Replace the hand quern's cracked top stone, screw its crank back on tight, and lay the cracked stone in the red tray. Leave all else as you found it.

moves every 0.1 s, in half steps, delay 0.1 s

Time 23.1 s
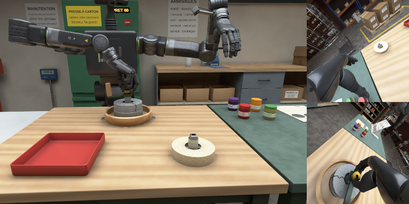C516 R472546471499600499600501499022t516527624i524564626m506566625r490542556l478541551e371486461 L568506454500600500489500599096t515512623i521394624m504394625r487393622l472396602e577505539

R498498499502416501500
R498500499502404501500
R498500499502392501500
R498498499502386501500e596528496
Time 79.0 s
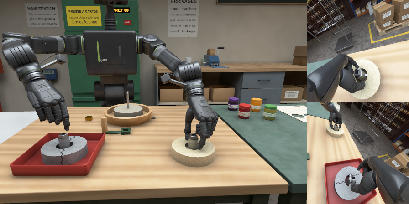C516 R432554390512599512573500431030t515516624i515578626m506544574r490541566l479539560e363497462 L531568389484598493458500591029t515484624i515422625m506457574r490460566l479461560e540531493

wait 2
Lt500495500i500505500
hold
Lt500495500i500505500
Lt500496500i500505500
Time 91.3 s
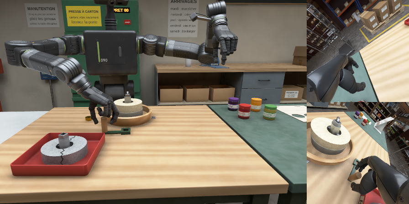C516 R454567430500600500600500508043t515518624i524576625m506576625r490540566l478539560e364505463 L565512449500600500489500599033t515487624i515420625m506457574r490459566l479461560e576508537

hold
Rt500502500i500497500m500498500
R499498502t500505500i500495500m500496500
Ri500495500m500496500
Ri500495500m500496500
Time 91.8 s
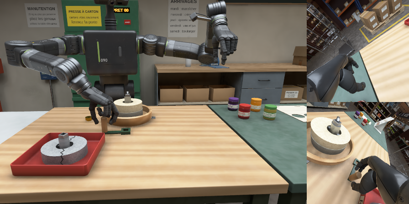C516 R454567429500600500600500508037t515521624i524572625m506573625r490540566l478539560e364505463 L565512449500600500489500599033t515487624i515420625m506457574r490459566l479461560e576508537

Rt500503500i500495500m500496500
Ri500495500m500496500
Rt500503500i500495500m500496500
Rt500503500i500495500m500496500
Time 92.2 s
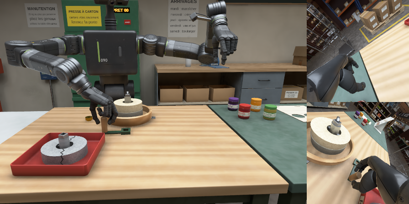C516 R454567429500600500600500508028t515525624i524566625m506568625r490540566l478539560e364505463 L566512449500600500489500599033t515487624i515420625m506457574r490459566l479461560e576508537

Rt500503500i500495500m500496500
Rt500503500i500495500m500496500
Rt500503501i500495500m500496501
Rt500503500i500500499m500496500
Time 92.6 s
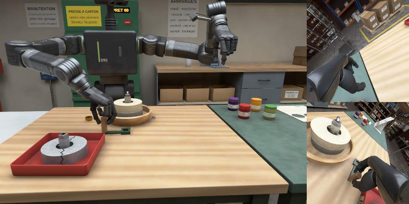C516 R454567429500600500600500508019t515528624i524561626m506563625r490540566l478539560e364505463 L566512449500600500489500599033t515487624i515420625m506457574r490459566l479461560e576508537

Rt500499500m500495500
Ri500501500m500495500
Rt500506499i499497500m500498499
Rt501516496i499493498m500496497r500500497l501500498
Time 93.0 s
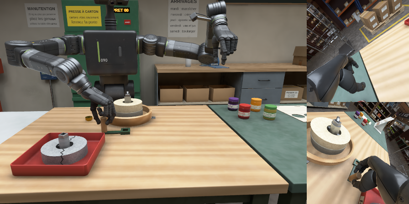C516 R454567429500600500600500508018t515527624i524561625m506559626r490540566l478539560e364505463 L566512449500600500489500599033t515487624i515420625m506457574r490459566l479461560e576508537

R497496501t501515496
R499484502t501515496i499493498m500495498r500500497l501500497
R499468502t501516495i499492497m500493497r500500497
R498446503t501517495i498491497r500500497l501500498e493468500
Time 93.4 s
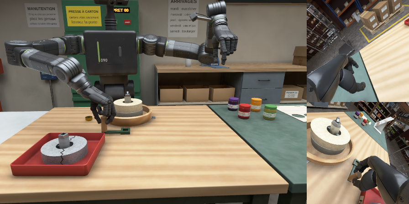C516 R454566429500600500600500508014t515531624i524561625m506560625r490540563l479539557e364505463 L565512449500600500489500599033t515487624i515420625m506457574r490459566l479461560e576508536

R497430508499502497500i498490497m500492496r500500497l500500498e487460501
R497410519t502517495m500491496r500500497l500500498e481452504
R496402531501502496500t502519494i498488496m499490495l500500498e476450508
R494402549501502496500t503522492i497487495m499488494r500501497l500501498e471446512
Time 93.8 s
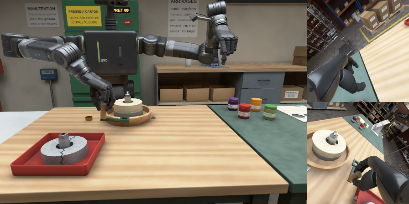C516 R453554431501600500600499507014t515532624i524560626m506560625r490540560l479539555e361498463 L566512449500600500489500599033t515487624i515420625m506457574r490459566l479461560e576508536

R493412565501504496500t503523492l500501498
R494428582501504496500i497486495
R493440594501502496500r500501499l500501499
R492456600502502497500e465466520
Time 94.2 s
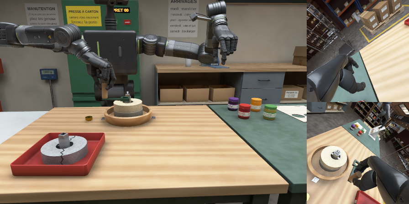C516 R453536445504600500600496504013t515532624i523560626m506560625r490541557l478540552e354488466 L565512449500600500489500599033t515487624i515420625m506457574r490459566l479461560e576508537

R491466604502502497500e467468521
R492480595502502497500r499502499l500501499e473474518
R493490584501502496500e480478516
R493508558
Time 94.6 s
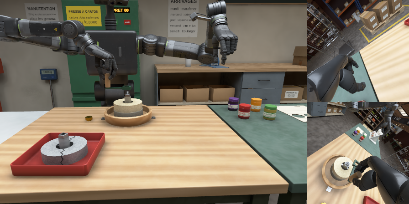C516 R452530464506600500600494503013t515532624i523560626m506560625r490543556l478542551e348481470 L565512449500600500489500599033t515487624i515420625m506457574r490459566l479461560e576508536

R496518531
R498514511501500498500
hold
hold
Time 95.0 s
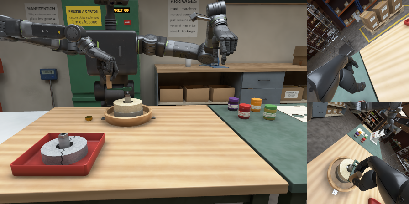C516 R451533470507600500600493502013t515532624i523560626m506560625r490543556l478542551e346481471 L565513449500600500489500599033t515487624i515420625m506457574r490459566l479461560e576508536

hold
R498498503
R498500503
R498506503
R496510502
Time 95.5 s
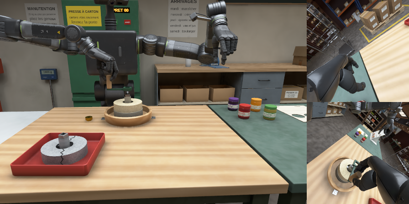C516 R451533471507600500600493502013t515532624i523560626m506560625r490543556l478542551e346481471 L565512449500600500489500599033t515487624i515420625m506457574r490459566l479461560e576508536

R496514502
R497514501
R499508502
hold
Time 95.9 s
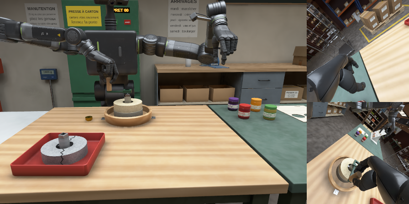C516 R451536471507600501600493502013t515532624i523560626m506560625r490543556l478542551e346483471 L565512449500600500489500599033t515487624i515420625m506457574r490459566l479461560e576508536

hold
hold
R496498502498498499500
hold
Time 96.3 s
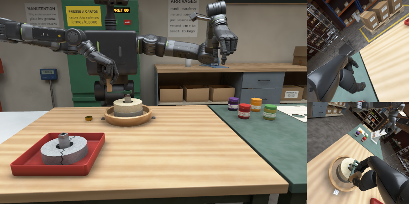C516 R451536471507600500600493503013t515532624i523560626m506560625r490543556l478542551e346483471 L566512449500600500489500599033t515487624i515420625m506457574r490459566l479461560e576508536

R496504502
R499510502
R499514502
R499514502
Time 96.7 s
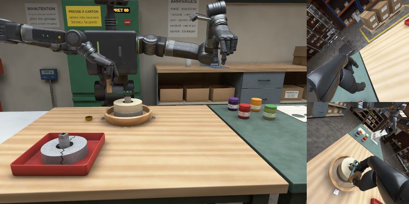C516 R451538471508600500600492503013t515532624i523560626m506560625r490543556l478542551e346484471 L565512449500600500489500599033t515487624i515420625m506457574r490459566l479461560e576508536

hold
R496502502
hold
hold
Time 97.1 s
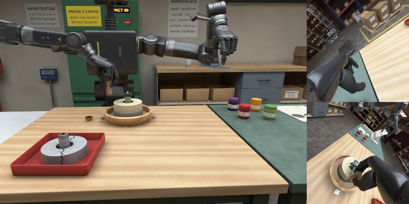C516 R451540471507600500600493503013t515532624i523560626m506560625r490543556l478542551e346485470 L566512449500600500489500599033t515487624i515420625m506457574r490459566l479461560e576508536

hold
R499498502t501511497i499492498m500494498
Rt500501500i500499500m500499500
Rt500499500i500501500m500501500
Rt500499500i499502500m500502500
Rt500499499i499502499m500502499
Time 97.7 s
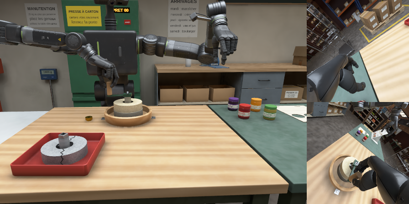C516 R451540471508600500600492503016t515530625i524561626m506561626r490543556l478542551e346485470 L565512449500600500489500599033t515487624i515420625m506457574r490459566l479461560e576508536

R497496501t500498500i500503500m500503500
R497484501t500492500i500509500m500508500r500498504l501498503
R497468501t500486500i500513500m500513500r500499504l500499503
R497450501500496500500t500484499i500512500m500513500r500498507l500499503e499474504
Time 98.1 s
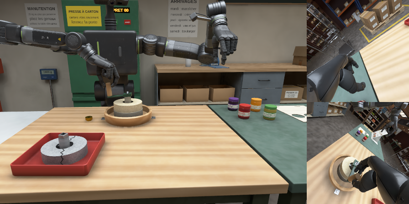C516 R451539471508600500600492503026t515525625i523566626m506566625r490542557l478542551e346485470 L565512449500600500489500599033t515487624i515420625m506457574r490459566l479461560e576508536

R491442499502492501500l501497503
R468446494501480503500t500499500m501503500r500500503l501498504
R443458491501470503500t500504501r500500502
R423474485499464502500r500500502
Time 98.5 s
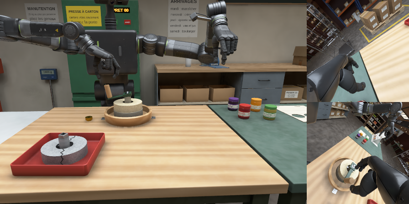C516 R449529470507600501599493510052t515511624i523578626m506578625r490541563l479538556e344481472 L566512450500600500489500599033t515487624i515420625m506457574r490459566l479461560e576508537

R416492485499460502500l501500502
R429520487501460503500t500501500r500500501
R447546489499460504500
R464566493499460504500e504534493
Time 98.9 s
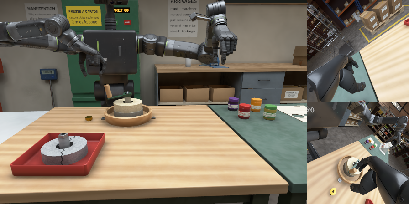C516 R434527467506600501594494535048t515515625i523578626m507578625r490541565l479539559e336487477 L565512449500600500489500599033t515487624i515420625m506457574r490459566l479461560e576508537

R473576497499460504500e509532489
R479584498498460503500e520538484
R485590497498460503500e524542482
R488592500498462503500e529542481
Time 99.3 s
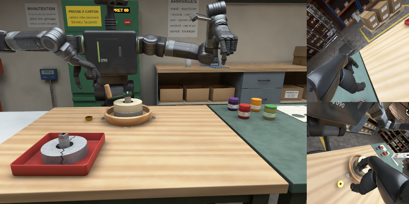C516 R428542466502600502580497560048t515515625i523578626m507578625r490541566l479539559e338495475 L566513449500600500489500599033t515487624i515420625m506457574r490459566l479461560e576508536

R492596502498462503500e528544483
R494590501497464501500e530542484
R497578501497470501500e528536487
R497560501497480501500e523530491
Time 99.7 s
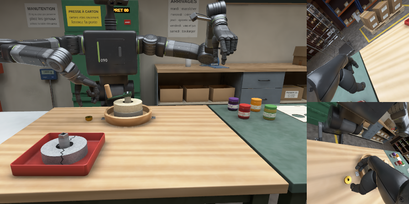C516 R427561466501600501562499578048t515515625i523578626m507578625r490541566l479539559e343504471 L566512449500600500489500599033t515487624i515420625m506457574r490459566l479461560e576508536

R497542501497490501500e512518496
R498522503
hold
R499498502500500500500
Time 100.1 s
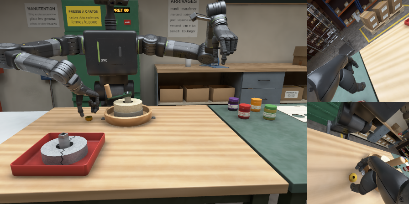C516 R427571466500600500554500584048t515515625i523578626m507578625r490541566l479539559e346508470 L565512449500600500489500599033t515487624i515420625m506457574r490459566l479461560e576508536

R497498501
hold
R497502501500498500500
R499512502500494500500
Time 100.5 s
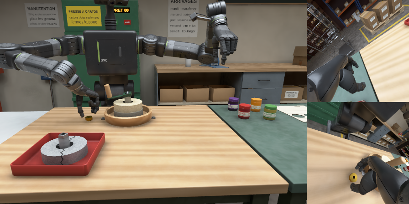C516 R427571466500600500554500584048t515515625i523578626m507578625r490541566l479539559e346508470 L566512449500600500489500599033t515487624i515420625m506457574r490459566l479461560e576508536

R500520500500494500500
R500526500500496500500
R499520502
R497510501
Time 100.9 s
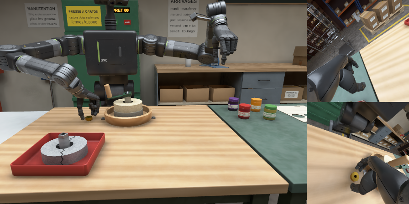C516 R427575465500600500551500586048t515515625i523578626m507578625r490541566l479539559e348510470 L566512449500600500489500599033t515487624i515420625m506457574r490459566l479461560e576508536

R497502501
hold
hold
Rt500503500i500496500m500497500
Rt500505500i500494500m500495500
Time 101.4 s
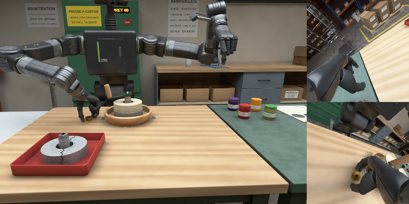C516 R427576465500600500551500586048t515515625i523578626m507578625r490541566l479539559e348511470 L565512449500600500489500599033t515487624i515420625m506457574r490459566l479461560e576508536

Rt500505500i500494500m500495500
Rt500505500i500493500m500495500
Rt500505500i500493500m500495500
Rt500505500i500493500m500495500
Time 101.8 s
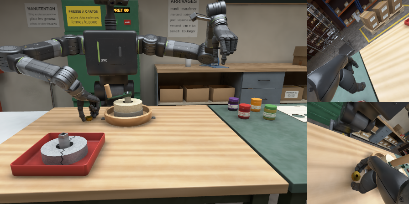C516 R427576465500600500551500586036t515521625i523571626m507572625r490541566l479539559e348511470 L565512449500600500489500599033t515487624i515420625m506457574r490459566l479461560e576508536

Rt500505499i500493499m500495500
Rt500505499i500498499m500495500
Rt500501500m500495500
Ri500497500m500499500
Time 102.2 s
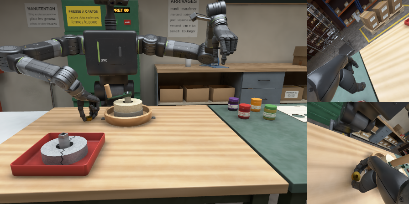C516 R427576465500600500551500586026t515524624i524565626m507566625r490541566l479539559e348511470 L565512449500600500489500599033t515487624i515420625m506457574r490459566l479461560e576508536

Rt500508499i500494499m500498499r500500499
Rt501514497i499492498m499496498r500500497l500500498
R499496502t501516496m499495498l501500497
R499484502t502516496i499491498m500493498r500500497
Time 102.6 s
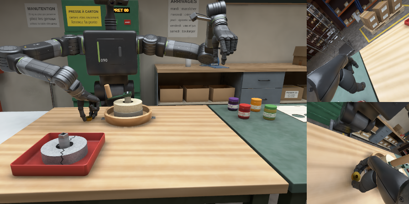C516 R427576465500600500551500586025t515525625i524564626m506565625r490541565l479539559e348511470 L565512449500600500489500599033t515487624i515420625m506457574r490459566l479461560e576508536

R499468502500498500500r500500497l501501497
R497448501500494500500m500492497
R499432502500490500500i498491497r500500497l500500498e502466494
R499412502500486500500t502517496l500500498e503454492
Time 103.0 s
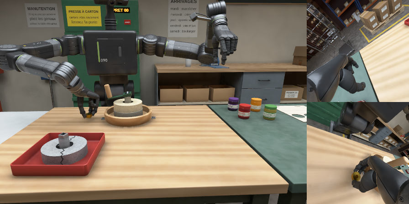C516 R427571465500600500550500587023t515526625i525563626m507565626r490541561l479539555e348509469 L565512449500600500489500599033t515487624i515420625m506457574r490459566l479461560e576508536

R501396503500484500500t502517495i498490497r500501497e508450491
R503388502500482500500l500501498e514448490
R508388503500480500500r500501498e519448489
R517392504500480500500e534452484
